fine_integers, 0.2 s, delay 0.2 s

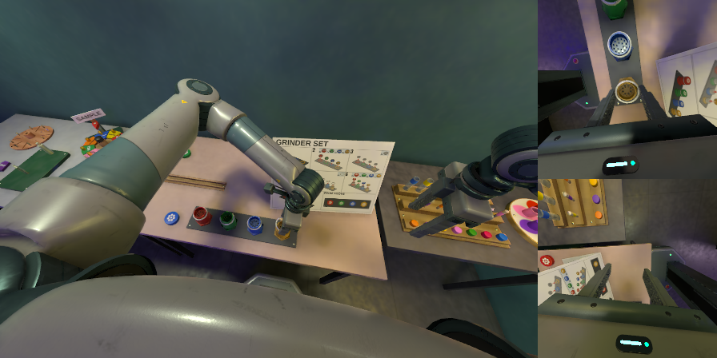R 383 -353 1051, 0 0 -100, -98 21 0, 74. L 369 -1 895, 0 14 -99, 100 -1 0, 55. Base. Head 10 55. Camera 126 9 1517, 56 10 -82, 17 -98 0
38270,-35299,105140,19724,-24437,-43,7432,36851,-79,89499,-21530,-21395,-1480,5475,0,0,0,1745,9591

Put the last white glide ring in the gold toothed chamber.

38286,-35196,105169,19716,-24430,-16,7432,36628,-421,89123,-21557,-21408,-1435,4989,-2,-9,-4,1747,9591
